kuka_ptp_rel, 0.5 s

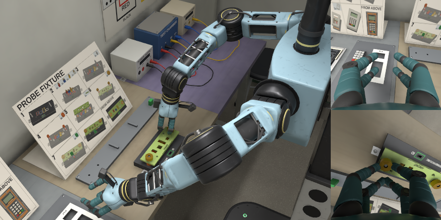R joints 82 0 -102 80 77 -72 -32, 445 94 61, 13 6 -99, -43 90 0, 18, tips 19 -17 129, 19 17 130, -19 2 130, -19 -7 129. L joints -10 115 -41 119 150 30 53, 460 491 110, 80 15 -58, 18 -98 0, 32, tips 19 24 131, 19 -24 131, -19 -24 131, -19 24 131. Torso joints 710. Base. Camera -65 999 1080, 36 -65 -67, -87 -49 0

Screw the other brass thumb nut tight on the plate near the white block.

R: PTP_REL {A1 -1.86, A2 -3.17, A3 2.02, A4 -4.42, A5 -0.10, A6 -9.37, A7 57.08}
R: GRIP(3.3)
L: PTP_REL {A1 0.23, A2 -0.09, A3 -0.20, A4 -0.33, A5 -0.35, A6 -0.39, A7 0.35}
L: GRIP(32.4)
SET_torso({t1 -1.0})
SET_base({forward 0.2, left -0.1, turn_left -0.04})
